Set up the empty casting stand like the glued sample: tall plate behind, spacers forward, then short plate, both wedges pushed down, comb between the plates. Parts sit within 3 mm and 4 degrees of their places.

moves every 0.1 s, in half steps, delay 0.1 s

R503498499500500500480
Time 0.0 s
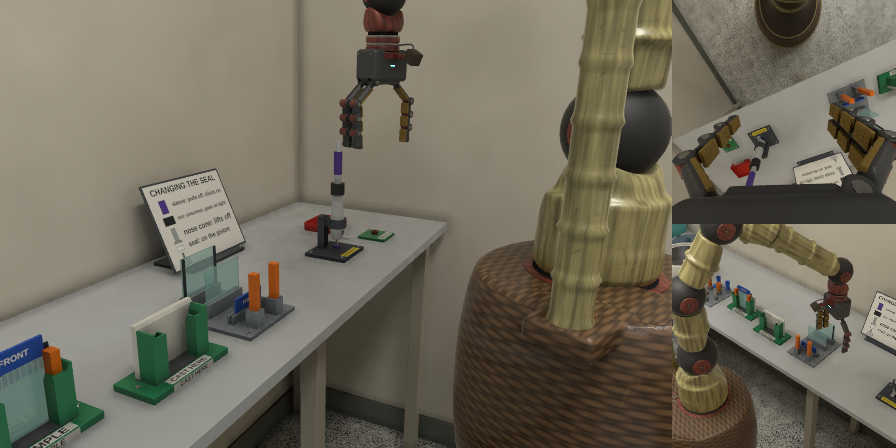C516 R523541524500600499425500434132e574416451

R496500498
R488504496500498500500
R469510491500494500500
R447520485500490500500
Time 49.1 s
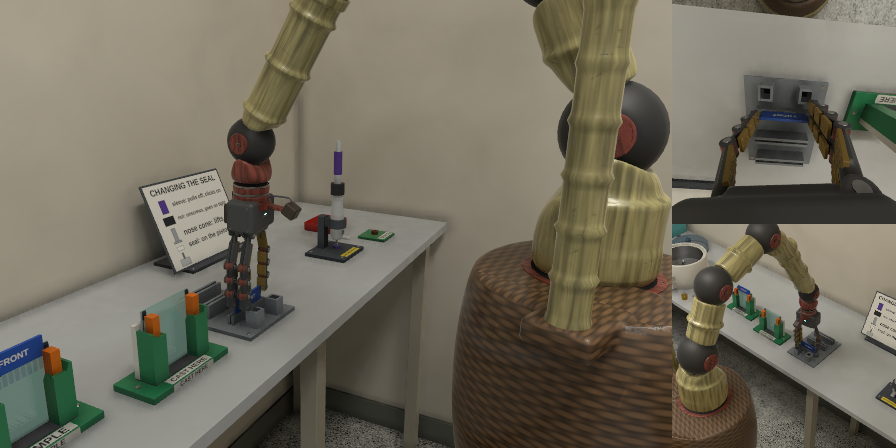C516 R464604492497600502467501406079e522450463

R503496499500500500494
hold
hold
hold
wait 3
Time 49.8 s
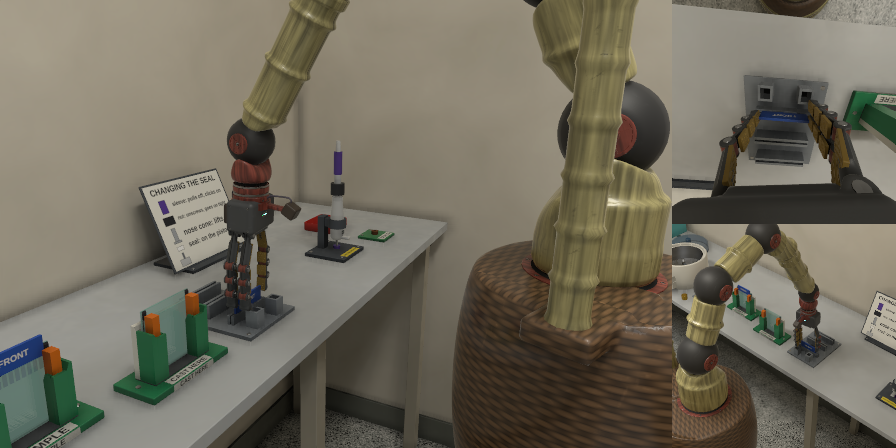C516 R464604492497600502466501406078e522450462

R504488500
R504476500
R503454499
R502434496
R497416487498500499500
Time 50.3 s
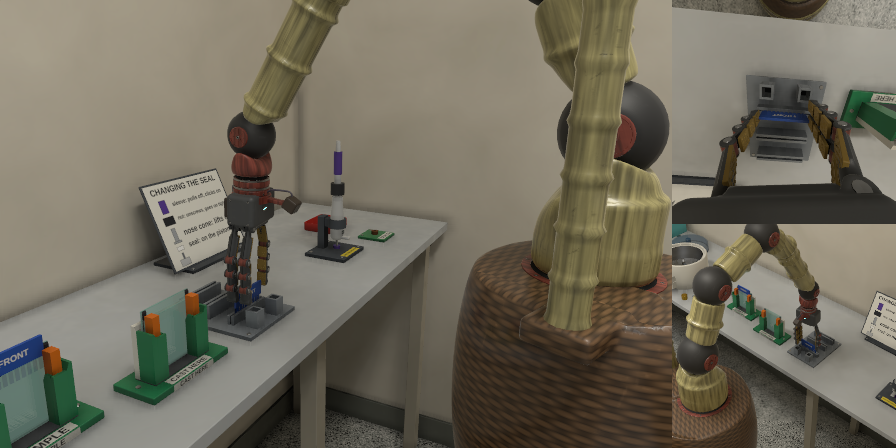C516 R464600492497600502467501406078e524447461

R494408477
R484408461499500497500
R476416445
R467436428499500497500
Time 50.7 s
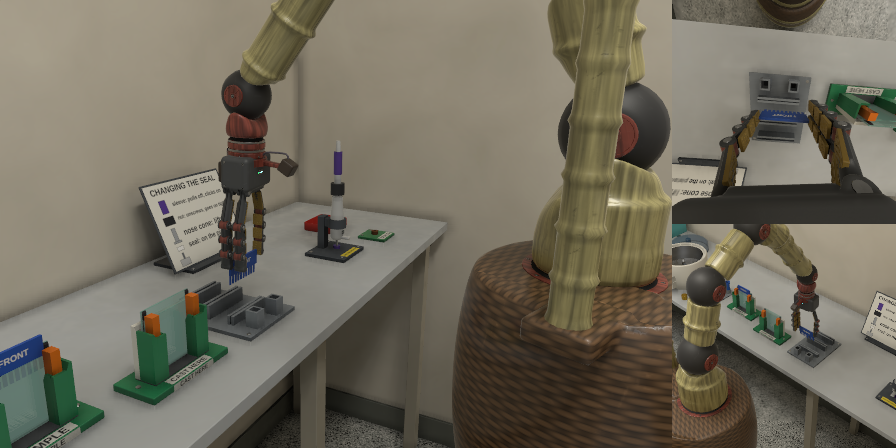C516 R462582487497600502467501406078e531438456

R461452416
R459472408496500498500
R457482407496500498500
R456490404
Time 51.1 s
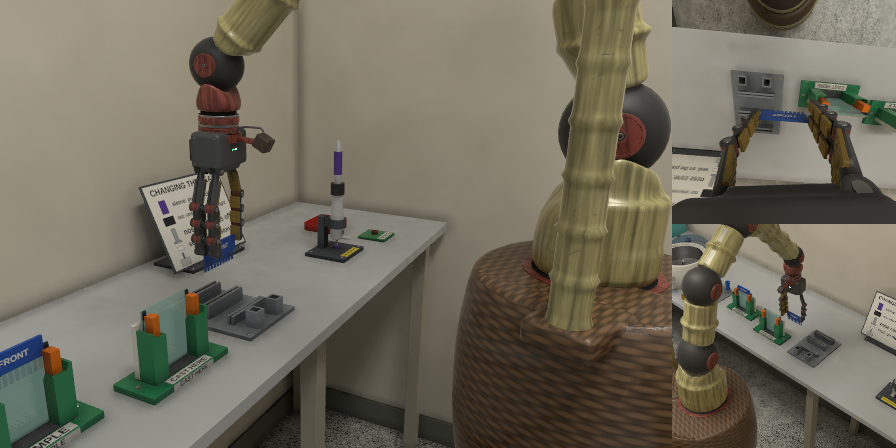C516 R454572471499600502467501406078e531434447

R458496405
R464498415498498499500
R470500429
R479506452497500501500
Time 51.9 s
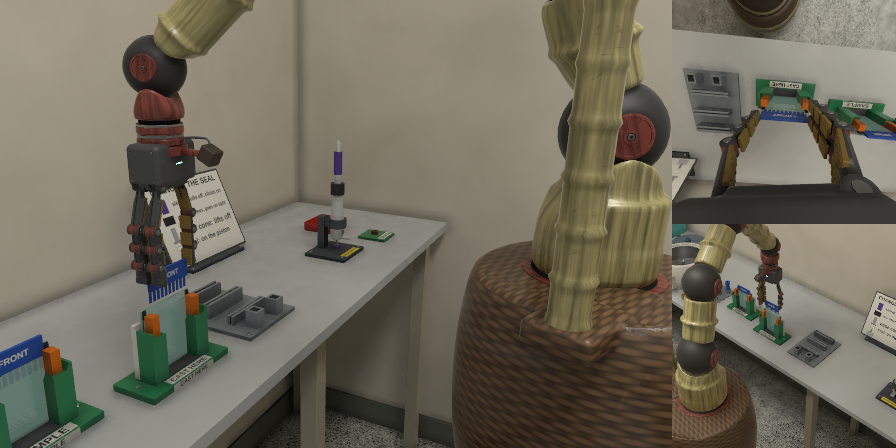C516 R441574445501600500467500406078e523439436

hold
hold
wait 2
R501504503
R500514504
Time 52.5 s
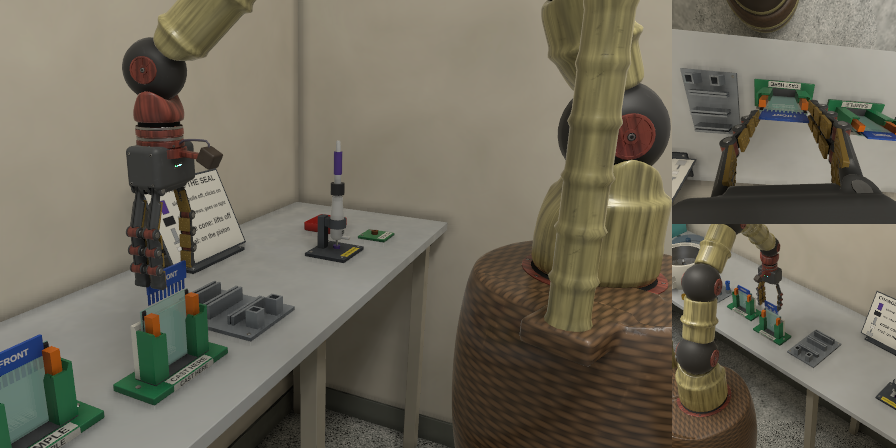C516 R441575444501600500467500406078e523439436

R498518504
R498516504
R502516501
R504516502
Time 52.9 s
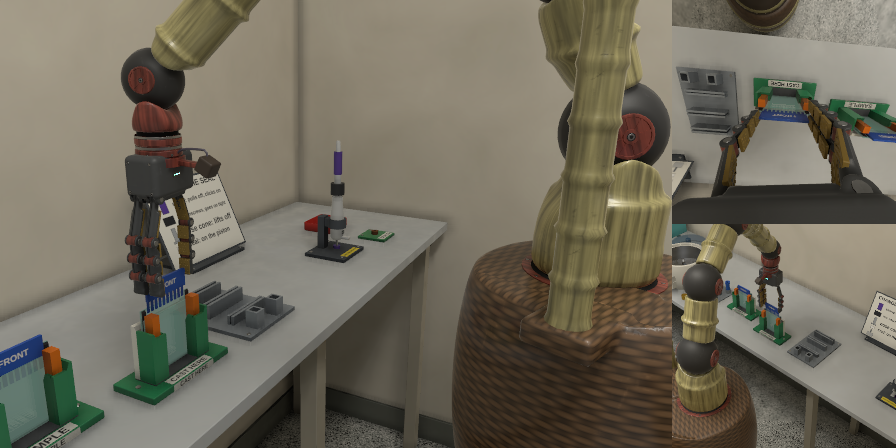C516 R440579445501600500467500406079e520441437

R504516500
R504516500
R505514498
R505510498
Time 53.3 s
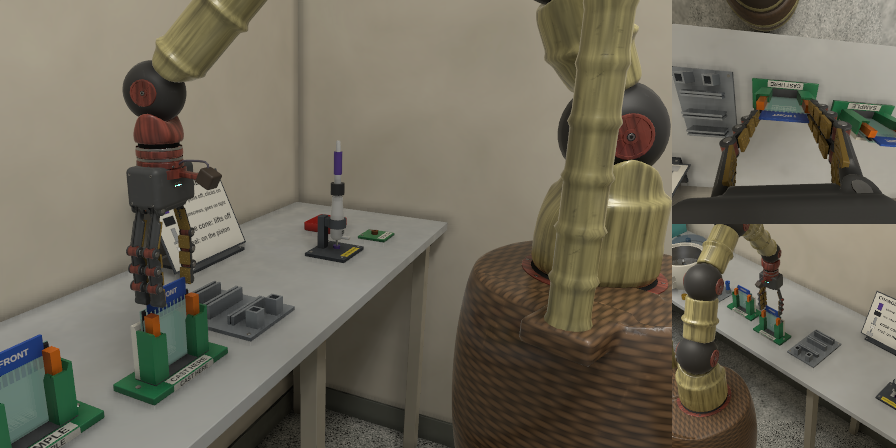C516 R441583445501600500467500406078e518443437

hold
hold
hold
R503496499498500499510
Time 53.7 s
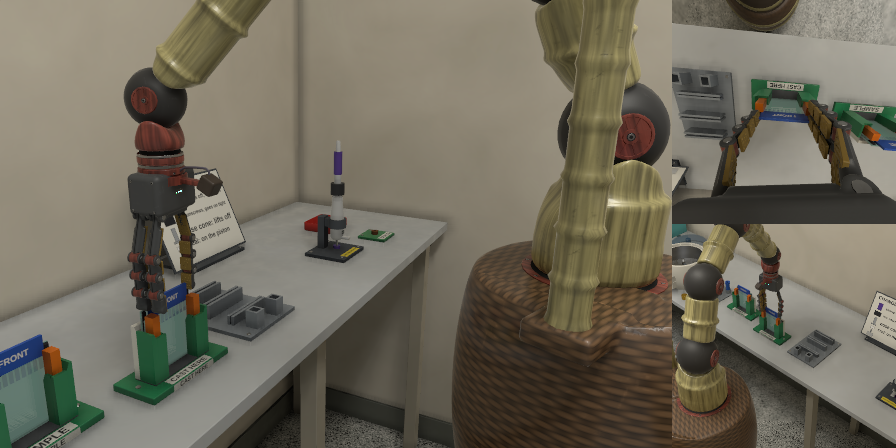C516 R441584445501600500467500406078e518443437

hold
hold
hold
hold
hold
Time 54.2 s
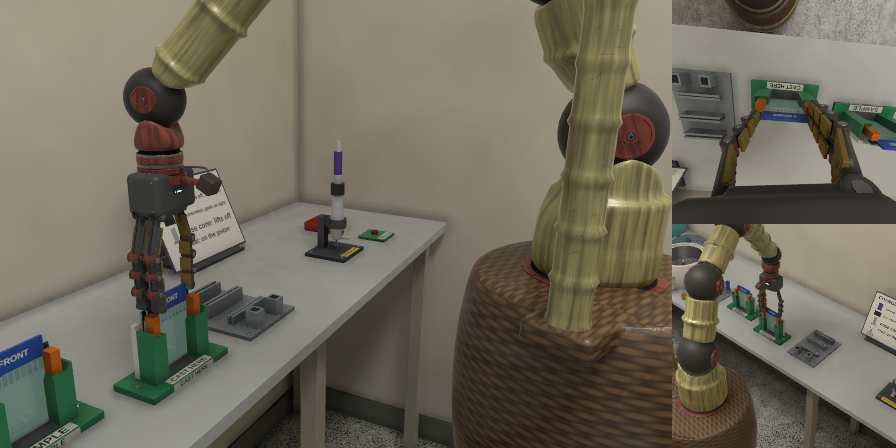C516 R441584445501600499467500406078e518444437

hold
hold
hold
hold
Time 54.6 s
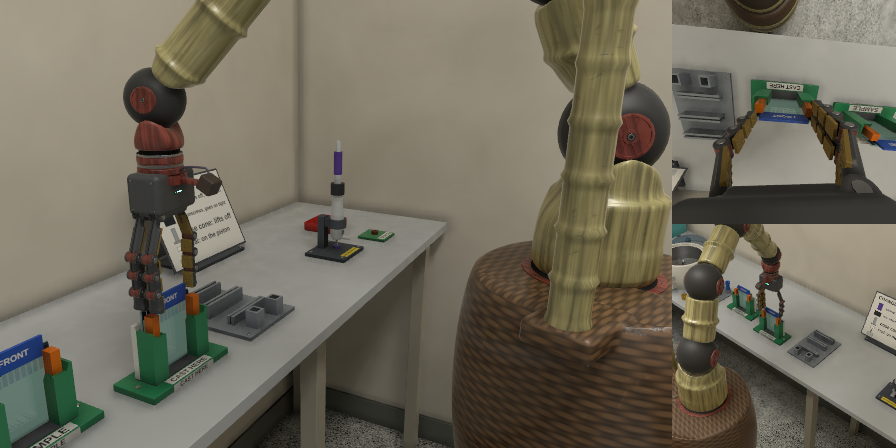C516 R441584445501600499467500406089e518444437

hold
hold
R504488500502500501531
R504478500
R503458499
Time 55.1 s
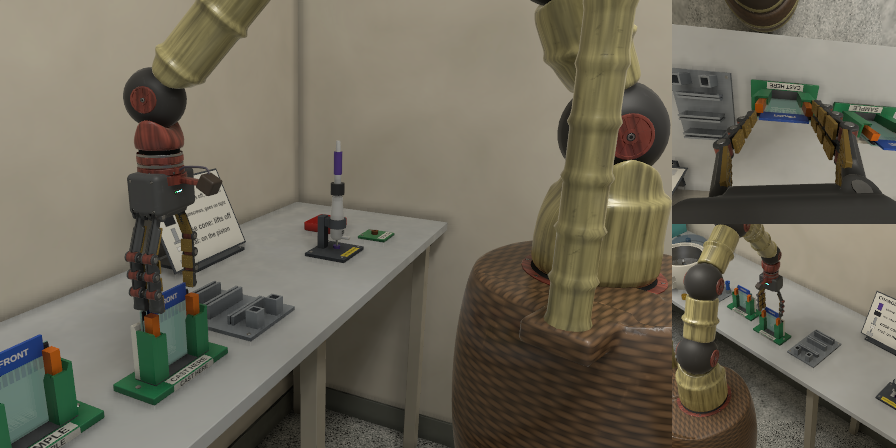C516 R441583445501600500467500406089e519443437

R503440499
R502428501
R504428500
R502438501
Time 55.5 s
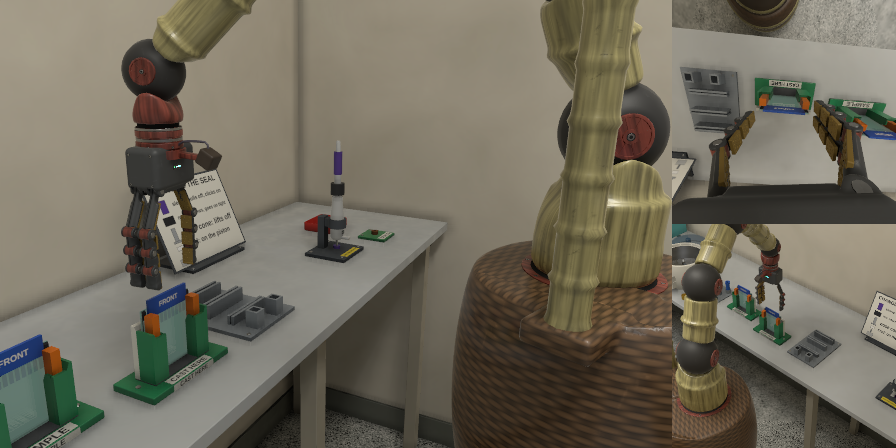C516 R441573445501600500467500406098e523438436

R503452499
R503470499498500499500
R502482501
R502490501
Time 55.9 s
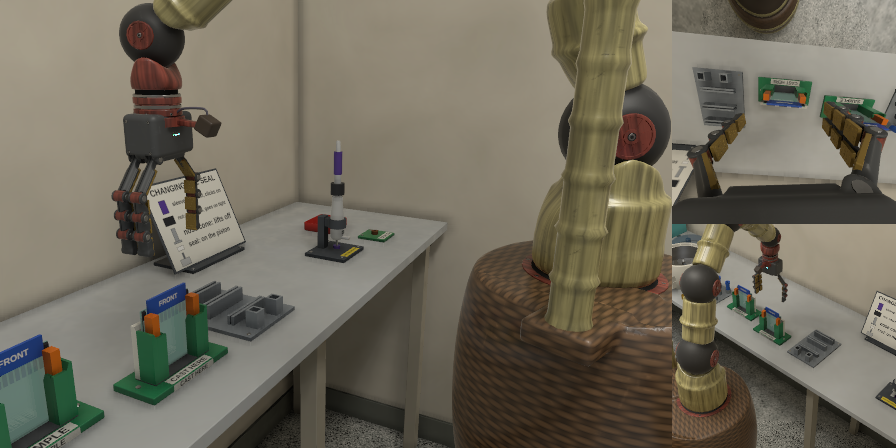C516 R441564445501600500467500406120e527434436

hold
hold
hold
hold
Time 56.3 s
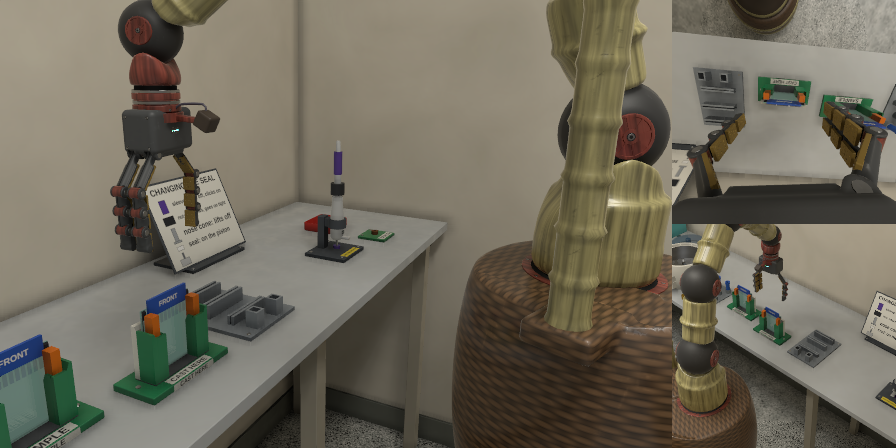C516 R441563445501600499467500406120e527434436

hold
hold
hold
hold
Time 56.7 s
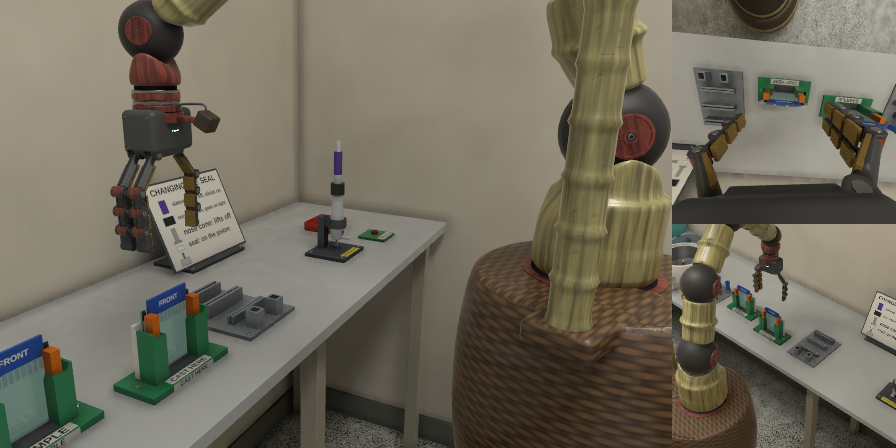C516 R441563445501600499467500406120e527434436

hold
hold
hold
hold
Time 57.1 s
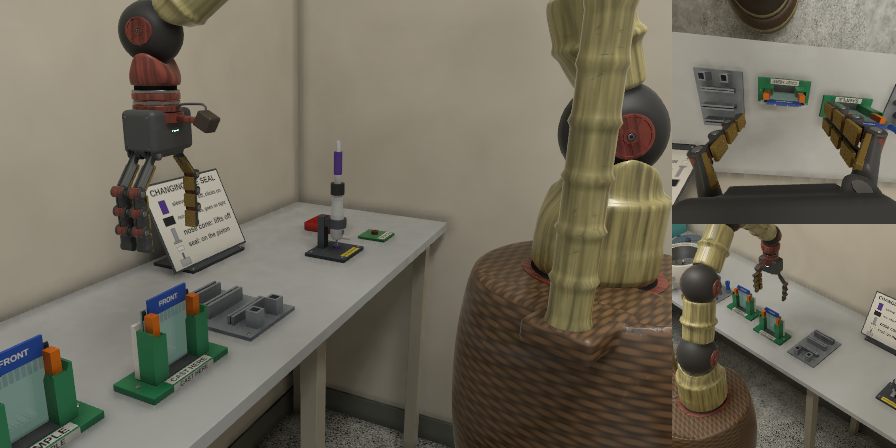C516 R441563445501600499467500406120e527434436

done
